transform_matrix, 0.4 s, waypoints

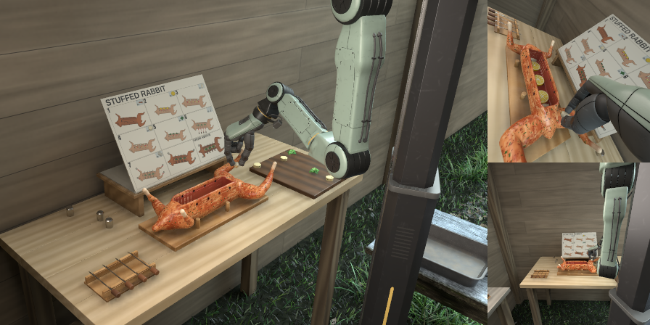R 415 -153 136, 1 -4 -100, 95 32 0, 0, tips 20 46 149, 21 75 150, 8 52 86, -13 49 76. Base. Camera -15 1236 839, 25 -86 -44, -95 -30 4
matrix: -0.323 0.946 0.014 0.415 0.945 0.324 -0.038 -0.153 -0.040 0.001 -0.999 0.136; gripper: 0.000; thumb: 0.020 0.046 0.149; index: 0.021 0.075 0.150; middle: 0.008 0.052 0.086; ring: -0.013 0.049 0.076
base: 0.000 0.000 0.000

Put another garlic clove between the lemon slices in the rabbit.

matrix: -0.711 0.703 0.023 0.460 0.702 0.711 -0.020 -0.048 -0.031 0.002 -1.000 0.141; thumb: 0.020 0.050 0.148; index: 0.021 0.072 0.149
